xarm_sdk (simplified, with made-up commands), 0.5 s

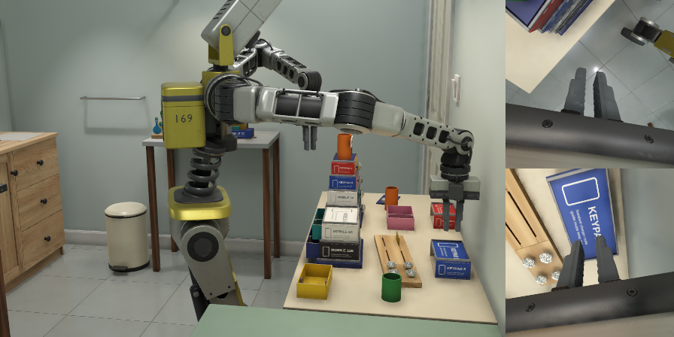R 561 -342 112, 0 0 -100, 94 -34 0, 16. L 341 199 221, 1 0 -100, -98 -20 -1, 11. Base. Camera -120 -1643 577, 14 97 -22, 99 -15 -2
right.set_servo_cartesian([561.0, -342.3, 112.4, 179.9, 0.2, 70.1])
right.set_gripper_position(123)
left.set_servo_cartesian([340.5, 199.1, 220.9, -179.7, -0.3, -78.5])
left.set_gripper_position(89)
base.move(0.0, 0.0, 0.0)

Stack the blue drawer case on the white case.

right.set_servo_cartesian([565.2, -330.8, 96.9, 180.1, 0.2, 69.9])
right.set_gripper_position(432)
left.set_servo_cartesian([340.4, 199.3, 221.0, -179.7, -0.3, -78.5])
